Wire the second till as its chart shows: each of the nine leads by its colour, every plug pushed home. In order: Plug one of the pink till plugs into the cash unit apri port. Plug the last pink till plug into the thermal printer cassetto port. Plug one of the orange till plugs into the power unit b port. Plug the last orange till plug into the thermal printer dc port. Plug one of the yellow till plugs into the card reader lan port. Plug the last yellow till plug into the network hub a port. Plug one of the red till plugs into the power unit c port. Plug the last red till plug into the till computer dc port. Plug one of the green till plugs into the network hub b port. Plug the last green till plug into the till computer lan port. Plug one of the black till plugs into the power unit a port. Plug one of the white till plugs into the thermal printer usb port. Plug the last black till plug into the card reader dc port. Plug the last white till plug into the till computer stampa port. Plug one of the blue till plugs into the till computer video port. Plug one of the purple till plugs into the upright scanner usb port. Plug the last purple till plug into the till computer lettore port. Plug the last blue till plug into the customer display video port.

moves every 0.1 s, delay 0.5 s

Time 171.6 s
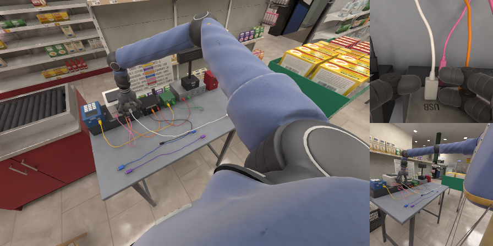C550 R405666407489599499416490447029t500472659i515523660m485524659e517543399 E464550

R521486464500493499500e519493502
R527495460501484499500e520496502
R530504459501474499500e520498502
R536511464501469498500e522500502
R540516470502469498500e525503502
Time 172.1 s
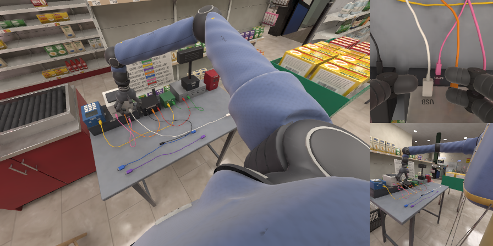C550 R409657401488599500416490447034t500472659i515526660m485529660e523536400 E464550

R543519474502469499500e530504502
R544519476501469499500
R544519477501469499500
R543520478502469500500
R541521479502471500500e531509500
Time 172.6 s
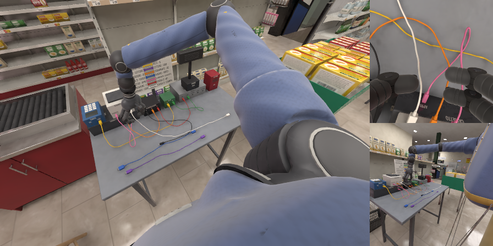C550 R426659382490600499444493417032t500472659i515527660m485527660e535535401 E464550

R538521481501473500500e527509499
R531521484501476500500
R523521487501480500500
R513519492501487500500
R506516495500494500500
